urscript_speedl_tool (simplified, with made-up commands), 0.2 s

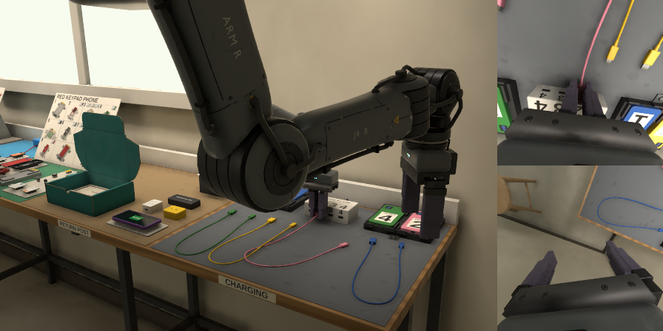R 275 312 721, 0 100 0, 4 0 100, 94. L 179 499 1204, 0 100 1, -82 0 57, 15. Base. Camera 526, -1 29 96, 100 3 0

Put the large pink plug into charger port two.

right: speedl(in_tool([0.000, 0.000, 0.000, 0.00, 0.00, 0.00]), a=5)
right: rq_move(0)
left: speedl(in_tool([0.000, 0.000, 0.000, 0.00, 0.00, 0.00]), a=5)
left: rq_move(174)
set_base([0.000, 0.000, 0.00])
